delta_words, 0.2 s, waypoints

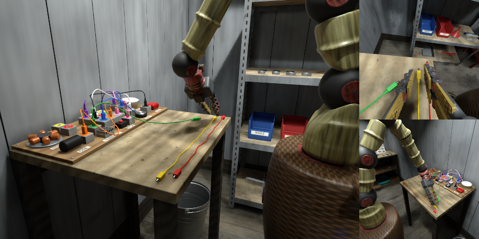R 132 261 924, 41 69 59, 90 -22 -37, 25. Base. Camera 310, 0 31 95, 100 0 0

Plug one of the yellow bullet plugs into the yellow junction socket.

R right 2 down 13 near 1 tipaway 0 close 8 B500500500
